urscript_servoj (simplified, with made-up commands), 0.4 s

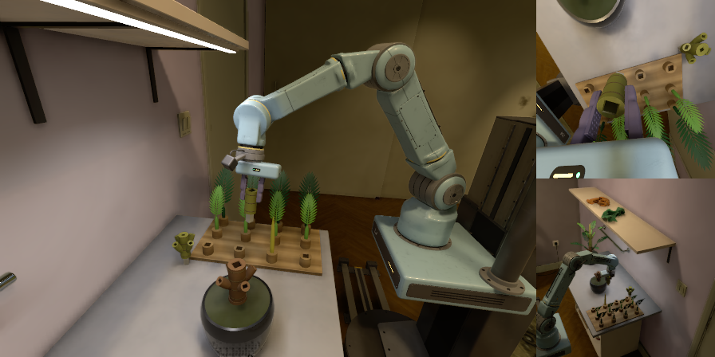R joints -21 32 -6 86 2 66 82, 600 212 1033, 6 25 -97, 100 -7 5, 29. Torso joints 500. Base. Camera 470 763 1313, 13 -91 -38, -99 -15 3
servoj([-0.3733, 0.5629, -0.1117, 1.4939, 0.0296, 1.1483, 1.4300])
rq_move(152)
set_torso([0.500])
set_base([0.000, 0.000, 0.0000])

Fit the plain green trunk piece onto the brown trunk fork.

servoj([-0.5764, 0.6346, -0.1931, 1.2760, -0.0360, 1.3204, 1.7867])
rq_move(250)
set_base([0.000, 0.000, -0.0001])
